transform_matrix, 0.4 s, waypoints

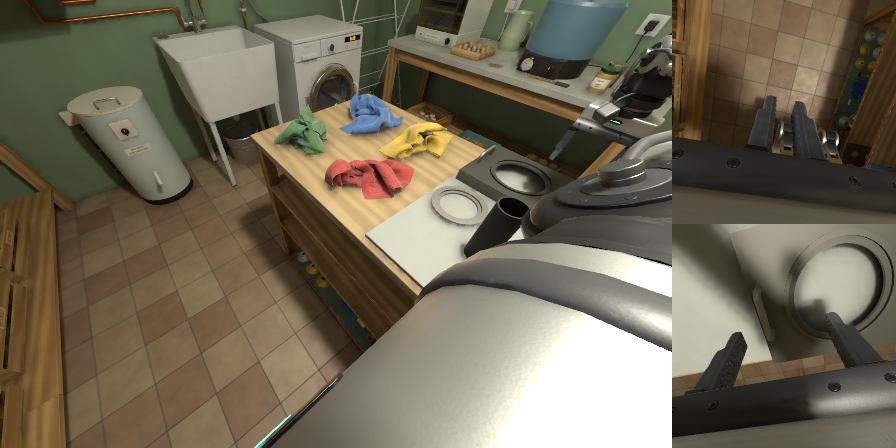R 119 -772 136, 1 0 -100, 100 0 1, 84. L 407 240 288, 26 0 -97, 0 -100 0, 18. Base. Head -38 50. Camera 101 -48 472, 50 -40 -77, -62 -78 0
right matrix: 0.001 1.000 0.005 0.119 1.000 -0.001 0.003 -0.772 0.003 0.005 -1.000 0.136; gripper: 0.084
left matrix: 0.965 0.001 0.262 0.407 0.001 -1.000 -0.001 0.240 0.262 0.001 -0.965 0.288; gripper: 0.018
base: 0.000 0.000 0.000
head: -0.672 0.871

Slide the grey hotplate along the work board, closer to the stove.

right matrix: 0.001 1.000 0.006 0.118 1.000 -0.001 0.003 -0.772 0.003 0.006 -1.000 0.136
left matrix: 0.965 0.001 0.263 0.406 0.001 -1.000 -0.001 0.240 0.263 0.001 -0.965 0.288
base: 0.080 0.000 0.001
